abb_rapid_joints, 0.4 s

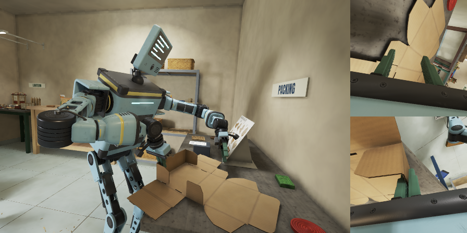R joints 99 48 -86 121 -97 66 -17, 415 -107 72, 1 41 -91, -100 2 0, 3. L joints 101 48 -88 94 89 -37 69, 614 155 92, 41 -58 -70, 29 -65 71, 55. Torso joints 412. Base. Camera 872 -676 391, -57 81 -12, 81 58 5
T_ROB_R: MoveAbsJ [99.2,47.7,-85.7,121.3,-96.9,65.8,-17.2], vmax, fine, tool0;
T_ROB_R: g_MoveTo 2.6;
T_ROB_L: MoveAbsJ [101.5,47.8,-87.7,94.5,88.5,-37.4,69.4], vmax, fine, tool0;
T_ROB_L: g_MoveTo 54.8;
Set_torso [412.5];
Set_base [0.0,0.0,0.0];

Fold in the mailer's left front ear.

T_ROB_R: MoveAbsJ [100.5,50.1,-82.6,123.0,-92.5,65.6,-18.6], vmax, fine, tool0;
T_ROB_R: g_MoveTo 0.4;
T_ROB_L: MoveAbsJ [98.2,45.2,-90.1,90.9,84.4,-32.2,73.8], vmax, fine, tool0;
Set_torso [411.6];
Set_base [-0.1,0.0,0.0];
